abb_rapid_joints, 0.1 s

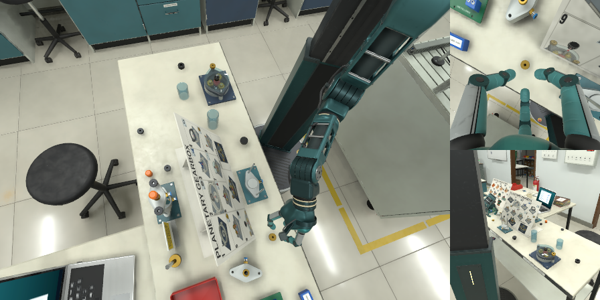R joints 15 4 87 41 -47 114, 532 -58 94, 35 -4 -93, -82 -50 -29, 39, tips 0 -28 152, 24 14 152, -24 14 153. Torso joints 842. Base. Camera 595 -276 787, -37 -4 -93, -26 96 6
MoveAbsJ [14.8,4.3,86.8,41.4,-46.5,114.3], vmax, fine, tool0;
g_MoveTo 39.0;
Set_thumb [0.0,-27.8,152.2];
Set_index [24.4,14.1,152.3];
Set_middle [-23.8,13.7,152.7];
Set_torso [842.3];
Set_base [0.0,0.0,0.0];

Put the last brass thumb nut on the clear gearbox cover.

MoveAbsJ [14.8,5.6,84.9,40.9,-46.8,115.2], vmax, fine, tool0;
g_MoveTo 39.4;
Set_thumb [0.0,-28.2,152.2];
Set_index [24.6,14.0,152.3];
Set_middle [-23.7,14.1,152.6];
Set_base [0.1,0.0,0.0];
